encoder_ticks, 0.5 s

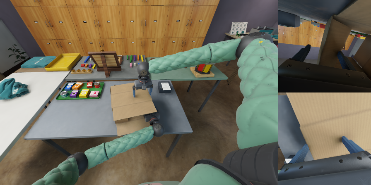R joints 101 52 -115 119 88 -70 70, 658 -222 217, 0 3 -100, 6 100 3, 110. L joints 34 5 -85 97 124 84 86, 632 -262 91, 100 -5 0, 5 100 0, 91. Torso joints 747. Base. Camera 139 -30 751, 70 -22 -68, -31 -95 0
3192,2635,735,3406,3044,1250,2844,110,2433,2101,1077,3150,3463,3008,3025,91,747,0,0,2048

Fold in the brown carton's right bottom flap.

3187,2633,730,3404,3039,1251,2845,110,2439,2091,1083,3132,3470,2995,3022,11,746,0,0,2048
